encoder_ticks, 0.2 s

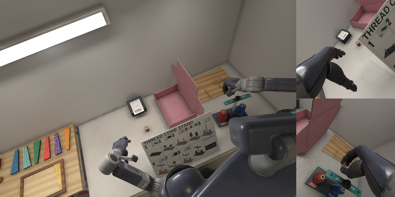R joints 80 102 -96 127 62 -57 64, 419 -274 260, 0 0 -100, 100 -8 0, 7, tips 15 36 124, 24 57 126, 6 59 125, -10 43 56, -22 42 51. L joints 50 29 -5 107 42 -115 -46, 400 380 218, 0 0 -100, -90 43 0, 96, tips 15 12 123, 21 -106 124, 4 -106 125, -13 -107 122, -28 -104 102. Torso joints 646. Base. Camera 16 249 1151, 56 -10 -82, -41 -89 -18
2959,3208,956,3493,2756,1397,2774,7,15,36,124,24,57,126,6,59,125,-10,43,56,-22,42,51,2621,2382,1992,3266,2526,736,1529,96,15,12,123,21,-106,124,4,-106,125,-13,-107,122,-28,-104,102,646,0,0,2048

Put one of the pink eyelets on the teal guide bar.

2970,3207,957,3563,2728,1367,2831,0,16,48,121,22,50,124,5,54,122,-10,44,55,-21,41,52,2620,2381,1992,3266,2525,737,1529,96,15,12,123,21,-106,124,4,-106,125,-13,-107,122,-28,-104,102,647,0,0,2048
